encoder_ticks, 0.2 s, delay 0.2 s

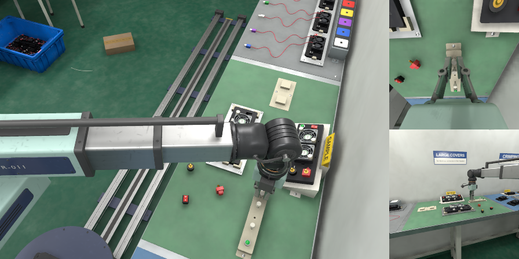R joints 66 88 117 117 0 -88 114, 336 -632 43, 0 0 -100, 0 -100 0, 11. Torso joints 601. Base. Camera -75 -612 796, 56 23 -79, 37 -93 0
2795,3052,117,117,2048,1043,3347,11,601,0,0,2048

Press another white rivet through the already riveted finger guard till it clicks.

2795,3059,117,117,2048,1036,3347,0,602,0,0,2048
